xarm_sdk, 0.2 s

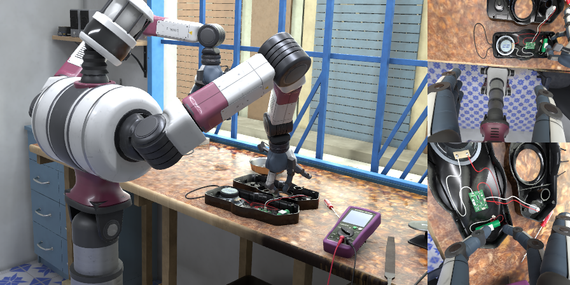R 558 -212 1068, 29 11 -95, 95 -12 28, 20, tips 0 -23 145, 23 99 132, 0 15 147, -23 99 132. L 460 8 1289, 0 0 -100, 0 -100 0, 126, tips 0 76 145, 23 -74 147, 0 -74 147, -23 -74 147. Camera -713 -1167 1591, 69 68 -23, 71 -71 2
right.set_servo_cartesian([558.4, -212.5, 1068.2, 163.7, -7.9, 85.1])
right.set_gripper_position(133)
right.move_thumb(0.0, -22.9, 145.3)
right.move_index(23.0, 99.2, 132.2)
right.move_middle(0.0, 14.5, 146.7)
right.move_ring(-23.0, 99.2, 132.2)
left.set_servo_cartesian([460.3, 7.7, 1289.3, 179.9, 0.0, 0.0])
left.set_gripper_position(850)
left.move_thumb(0.0, 75.8, 144.9)
left.move_index(23.0, -74.1, 146.5)
left.move_middle(0.0, -74.1, 146.5)
left.move_ring(-23.0, -74.1, 146.5)

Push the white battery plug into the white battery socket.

right.set_servo_cartesian([559.1, -211.6, 1062.8, 163.7, -7.9, 85.1])
right.set_gripper_position(79)
right.move_thumb(0.0, -19.6, 144.5)
right.move_index(23.0, 102.2, 129.3)
right.move_middle(0.0, 11.3, 145.8)
right.move_ring(-23.0, 102.2, 129.3)
left.set_servo_cartesian([460.3, 7.6, 1289.3, 179.9, 0.0, 0.1])
